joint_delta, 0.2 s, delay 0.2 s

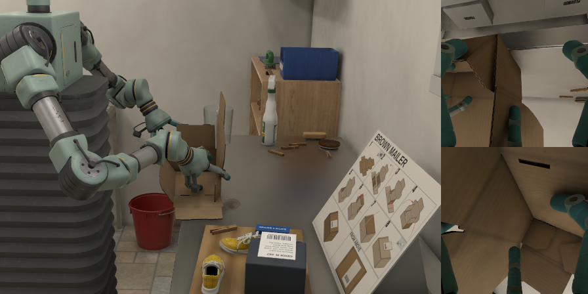R joints 32 33 -56 106 55 -49 -77, 519 -26 934, 49 65 -58, -82 57 -5, 94, tips 0 -56 147, 47 27 146, -48 28 147. L joints 21 46 -53 141 51 -103 29, 393 164 951, 55 -20 -81, -20 91 -36, 121, tips 0 68 146, 60 -32 147, -60 -35 146. Torso joints 498. Base. Camera 532 -1518 1487, 1 95 -30, 100 0 2

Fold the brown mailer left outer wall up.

R486497500496474505493524t500502499i536511492m499500500 L620401453454638280511501t500499500i499497500m499499499 B500500500
